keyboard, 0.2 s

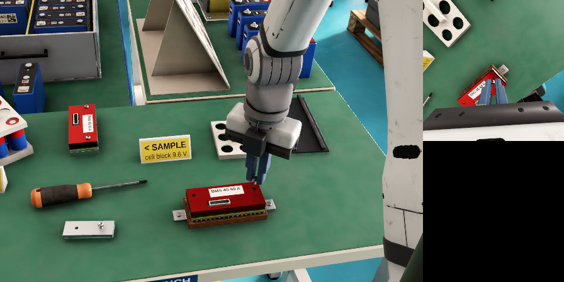R 103 558 614, 0 100 1, 90 0 -44, 8. Camera 630, 3 62 78, 100 -5 0

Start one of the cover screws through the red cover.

> a1 f6 x8
